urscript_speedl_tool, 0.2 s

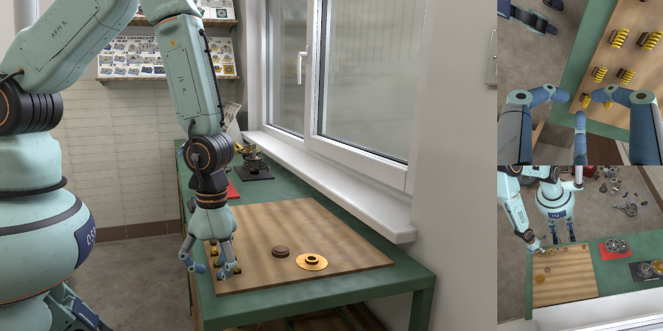R -75 376 576, 0 100 0, 99 0 11, 35, tips 0 -26 133, 22 13 133, -22 13 133. Base. Camera 403, 0 26 97, 100 2 0

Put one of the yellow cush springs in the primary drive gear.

speedl(in_tool([0.000, 0.000, 0.034, 0.00, 0.00, 0.00]), a=5)
rq_move(191)
set_thumb([0.000, 0.000, 0.000])
set_index([0.000, 0.000, 0.000])
set_middle([0.000, 0.000, 0.000])
set_base([0.000, 0.000, 0.00])
